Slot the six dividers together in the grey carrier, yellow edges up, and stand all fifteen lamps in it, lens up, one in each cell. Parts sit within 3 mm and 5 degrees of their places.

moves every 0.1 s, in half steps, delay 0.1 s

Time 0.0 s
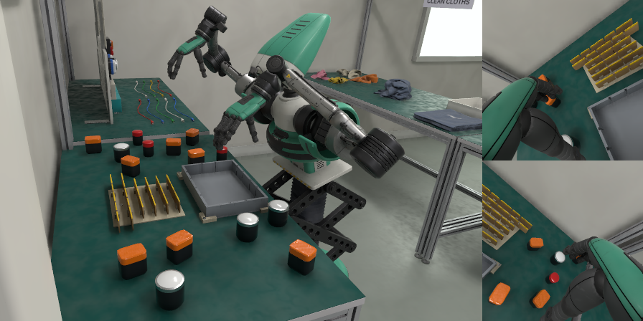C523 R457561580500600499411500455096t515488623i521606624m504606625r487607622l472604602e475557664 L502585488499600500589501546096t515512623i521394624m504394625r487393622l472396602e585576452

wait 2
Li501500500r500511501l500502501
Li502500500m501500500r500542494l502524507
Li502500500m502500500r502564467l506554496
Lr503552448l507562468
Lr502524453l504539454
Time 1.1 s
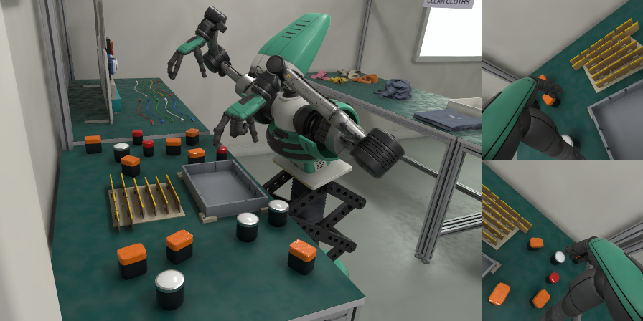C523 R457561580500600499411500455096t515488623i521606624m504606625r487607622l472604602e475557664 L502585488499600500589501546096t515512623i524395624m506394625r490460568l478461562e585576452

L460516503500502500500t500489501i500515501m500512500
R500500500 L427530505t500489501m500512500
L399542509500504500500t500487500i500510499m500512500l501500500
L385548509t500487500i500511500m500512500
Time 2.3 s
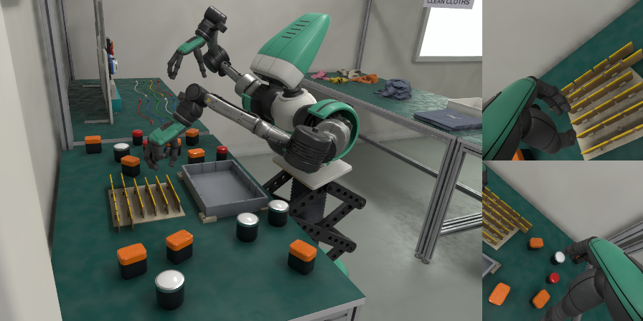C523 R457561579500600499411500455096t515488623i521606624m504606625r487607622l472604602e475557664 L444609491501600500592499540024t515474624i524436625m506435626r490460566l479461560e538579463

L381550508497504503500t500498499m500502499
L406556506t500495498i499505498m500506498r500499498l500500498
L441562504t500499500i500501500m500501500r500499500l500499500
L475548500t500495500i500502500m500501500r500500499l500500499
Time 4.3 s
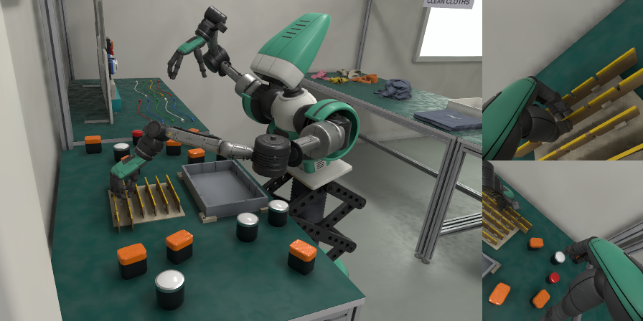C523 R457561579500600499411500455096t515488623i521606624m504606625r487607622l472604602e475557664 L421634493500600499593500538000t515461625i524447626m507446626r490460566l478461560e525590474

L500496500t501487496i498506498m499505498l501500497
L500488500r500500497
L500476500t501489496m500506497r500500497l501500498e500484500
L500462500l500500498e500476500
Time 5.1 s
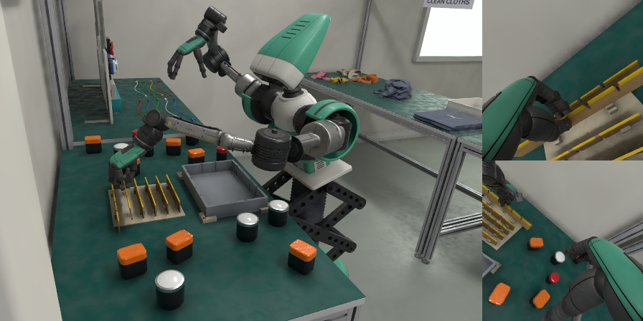C523 R457561579500600499411500455096t515488623i521606624m504606625r487607622l472604602e475557664 L421623493500600499593501538000t515459624i523445626m507445625r490460560l479460554e524584474

L530444513
L566464526r500499498l500499498
L600484539e557488450
L619496545e566492448
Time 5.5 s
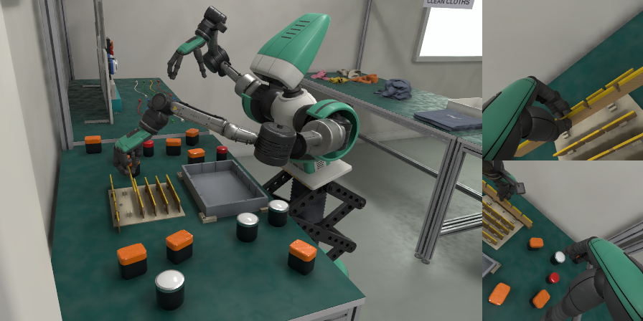C523 R457561580500600499411500455096t515488623i521606624m504606625r487607622l472604602e475557664 L427614496500600499593501538000t515459624i523445626m507445625r490459558l478459553e528581471

L622500548t502489496r499499499e565496454
L620500550e558498463
L620502550e556500466
L620498550e552496471
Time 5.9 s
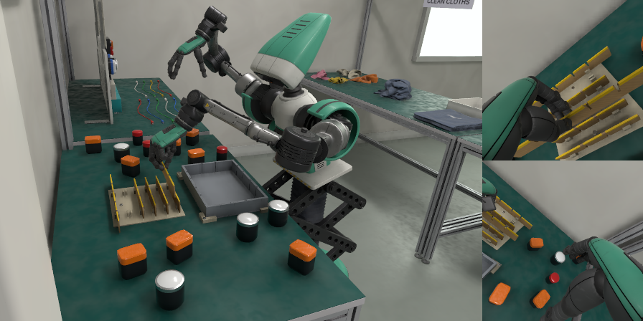C523 R457561579500600499411500454096t515488623i521606624m504606625r487607622l472604602e476557664 L453614506499600499593502538000t515459624i523445626m507445625r490458556l478459551e543580460

L622502548e546494478
L620502548e544494480
L610512545e534498486
L576532533
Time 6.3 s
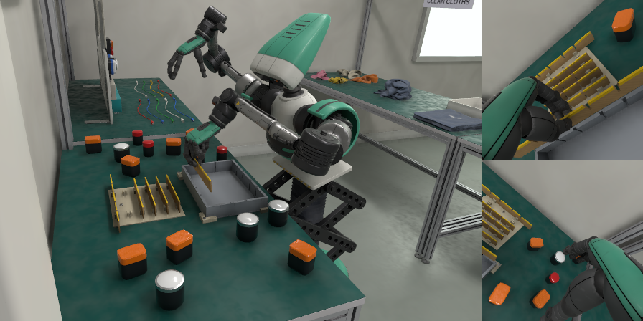C523 R457561579500600499411500455096t515488623i521606624m504606625r487607622l472604602e475557664 L474614514498600499593502538000t515459624i523445626m507445625r490458556l478459551e551579457

L539546518
L513538505
L504516501502502499500
hold
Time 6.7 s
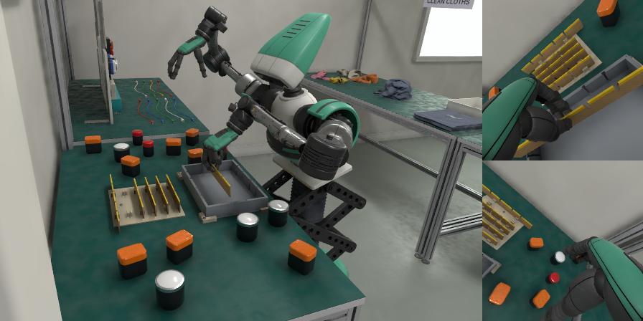C523 R457561579500600499411500455096t515488623i521606624m504606625r487607622l472604602e475557664 L485621519499600499593501538000t515459624i523445626m507445625r490458556l478459551e553581456

hold
hold
L501504502498500508500
L505508503496500516500
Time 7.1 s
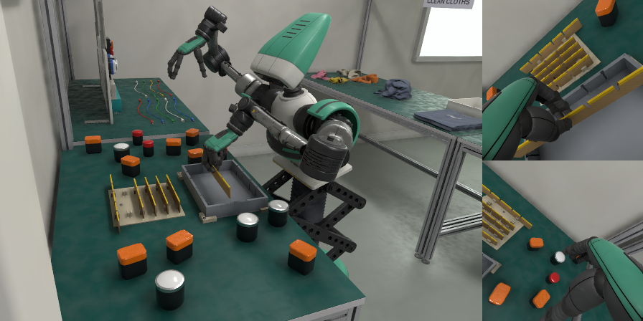C523 R457561580500600499411500455096t515488623i521606624m504606625r487607622l472604602e475557664 L485621519499600500593501537000t515459624i523445626m507445625r490458556l478459551e554582455

L505512503
L504510501499500506500
L500512500
L500514500
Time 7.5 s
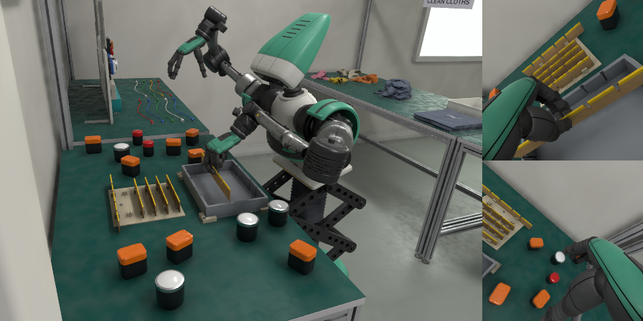C523 R457561579500600499411500455096t515488623i521606624m504606625r487607622l472604602e475557664 L485623519492600498593508537000t515459624i523445626m507445625r490458556l478459551e555583455

L500516500
L502514500
L500508500
hold
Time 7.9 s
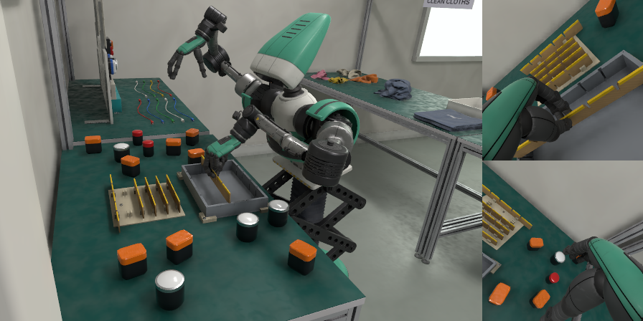C523 R457561579500600499411500455096t515488623i521606624m504606625r487607622l472604602e475557664 L485626519492600498593508537000t515459624i524445626m507445625r490458556l478459551e555585455

L500500500
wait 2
L500514500
L500530500
L500536500
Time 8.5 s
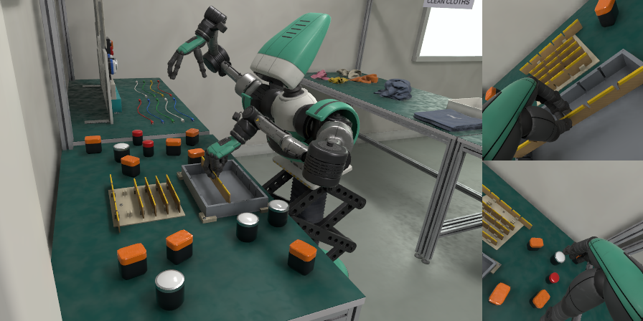C523 R457561579500600499411500455096t515488623i521606624m504606625r487607622l472604602e475557664 L485627519492600498593508537000t515459624i524445626m507445625r490458556l478459551e555585455

L500530500t501492497i499505498m499504498e498506501
L500520500t500497499i500502499m500501499
L500512500t500501500i500499500m500499500
Lt500501500i500498500m500498500
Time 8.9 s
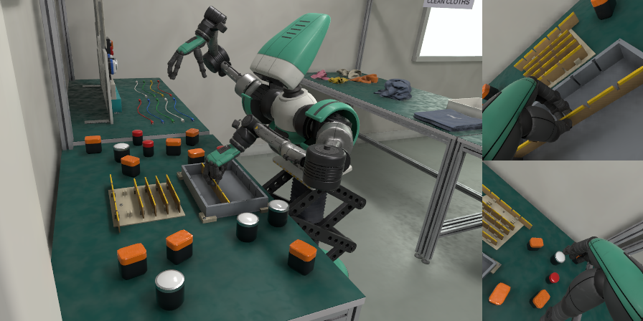C523 R457561579500600499411500455096t515488623i521606624m504606625r487607622l472604602e475557664 L485634519492600498593508537000t515460624i524445626m507445625r490458556l478459551e555588455

L502500500t500502500i500498500m500498500
L502490500t500502500i500497500m500498500
L500478500t500506500i500495500m500495500r500501501l500501501
L500462500i500496500m500497500r501503503l500501504
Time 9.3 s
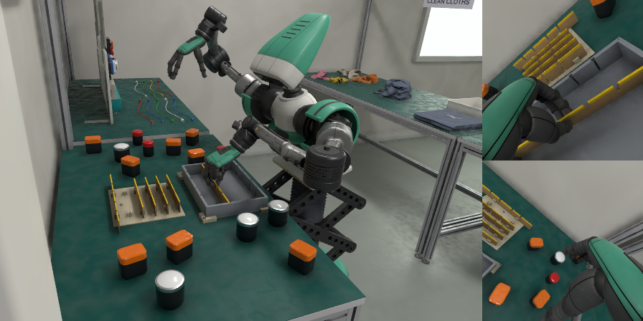C523 R457561579500600499411500455096t515488623i521606624m504606625r487607622l472604602e475557664 L485634519492600498593508537004t515462624i524443626m507443625r490458556l478459551e555587454

L500450500i500498500r500501506l500501503
L494442499r500501505l501502504
L483440494l501502503
L447456479500500498500r500500502l501501503e486480507
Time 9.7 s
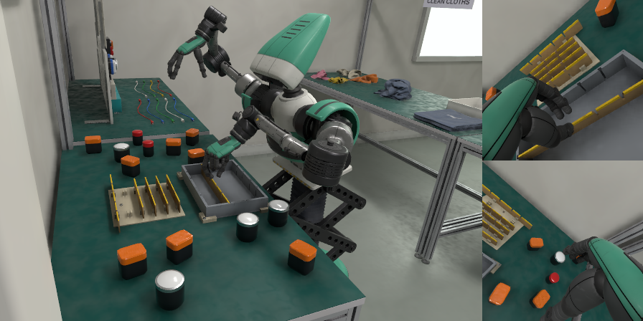C523 R457561579500600499411500455096t515488623i521606624m504606625r487607622l472604602e475557664 L485625519492600498593508537012t515467624i524439626m507440625r490460561l478460555e555584455

L412476464r500500502e472488514
L390492455501500496500r500500502l501500502e461498517
L384498453501500496500r500500502l500500502e457506516
L384502453r500500502e451502523
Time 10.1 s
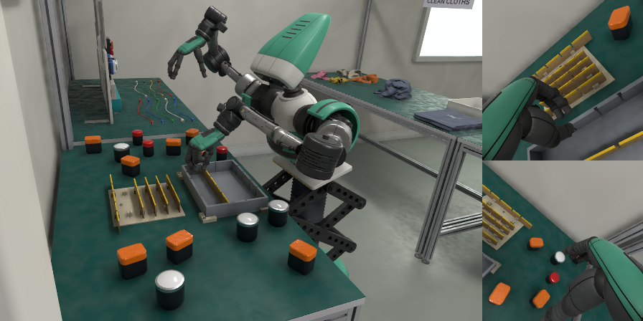C523 R457561580500600499411500455096t515488623i521606624m504606625r487607622l472604602e475557664 L470618513494600498593506537012t515467624i524439626m507440625r490460564l479461558e550581457

L384502453500500498500
L384500451
L384502451500500498500
L384502451e436500544
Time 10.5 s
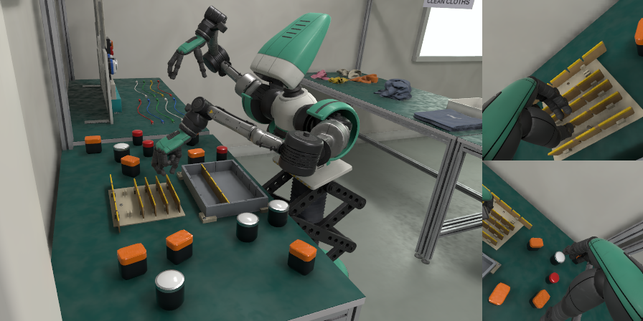C523 R457561579500600499411500455096t515488623i521606624m504606625r487607622l472604602e475557664 L444618502497600499593503537012t515467624i524439626m507440625r490460566l478461559e537582464

L384502453499498498500e433498554
L384502453e431498564
L389508457500500500500
L420526466500500500500
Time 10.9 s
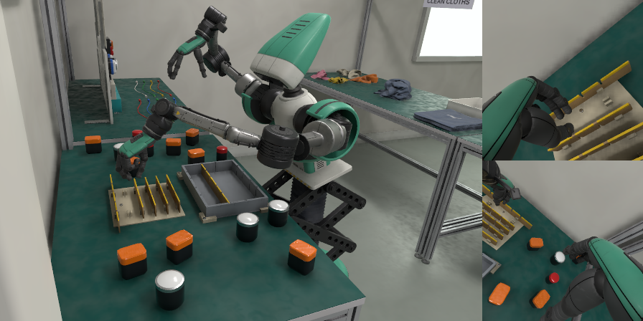C523 R457561579500600499411500455096t515488623i521606624m504606625r487607622l472604602e475557664 L424618494500600500593500537012t515467624i524439626m507440625r490460566l478461559e526582473

L455544481
L483536492
hold
L500500498
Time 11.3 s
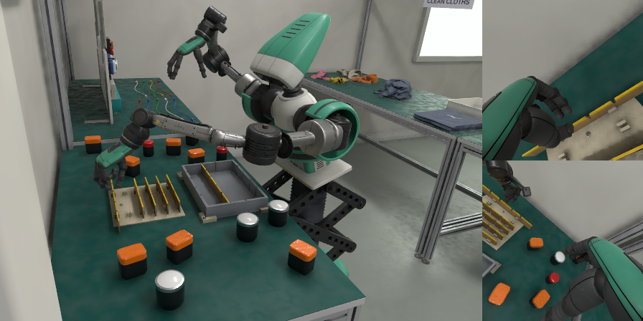C523 R457561579500600499411500455096t515488623i521606624m504606625r487607622l472604602e475557664 L413625490501600500593499537012t515467624i524439626m507440625r490460566l478461559e519585481

hold
L500500500
L500510500
L502526500
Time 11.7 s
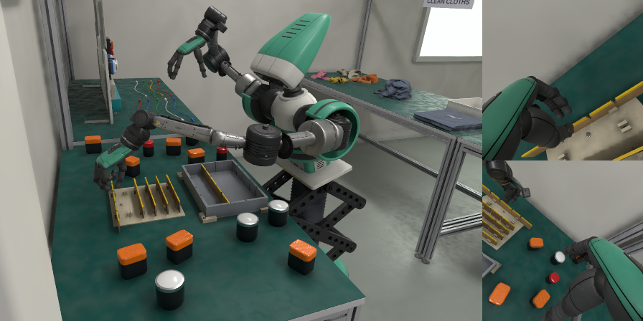C523 R457561580500600499411500455096t515488623i521606624m504606625r487607622l472604602e475557664 L413625489500600500593500537012t515467624i524439626m507440625r490460566l478461559e519585481

L502538500
L500538500
L500530500t500495500i500506500m500505500
L502518500
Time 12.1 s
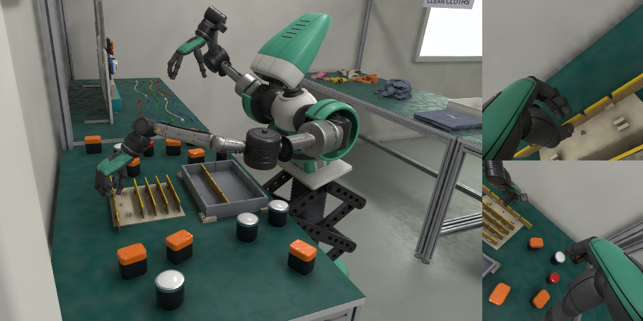C523 R457561579500600499411500455096t515488623i521606624m504606625r487607622l472604602e475557664 L413631489500600500593500537012t515467624i524439626m507440625r490460566l478461559e519588480

L502510500t500495500i500506500m500505500
L500502500t500495500i500507499m500505500
Lt500495500m500505500
Lt500498499i499502499m500500499
